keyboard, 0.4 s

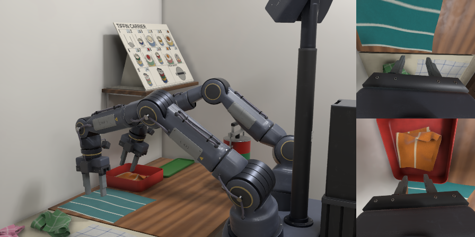R -202 530 1789, -30 94 16, 82 34 -47, 42. L -276 529 1474, 8 100 -4, 86 -9 -50, 56. Base. Camera 625, 0 18 98, 100 -1 0

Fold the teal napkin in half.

R> f12 s45 k5 e1 l8 z9 L> a16 f12 w27 i1 e1 j2
